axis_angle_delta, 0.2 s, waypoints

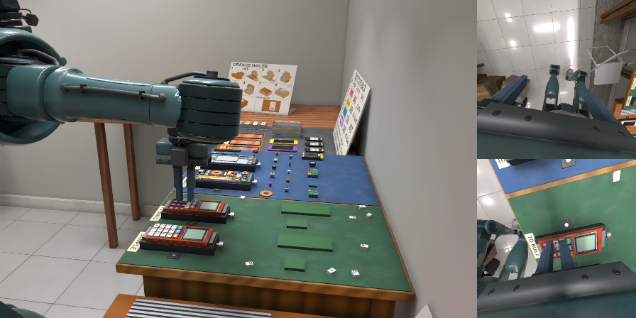R 321 -336 44, -8 -3 -100, 33 -94 0, 14. L 313 162 269, 0 0 -100, 0 -100 0, 110. Base. Camera -349 -828 428, 83 44 -34, 47 -88 0

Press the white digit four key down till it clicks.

right position: 0.0 0.0 0.4; gripper: 0.7
base: 0.0 0.0 0.0
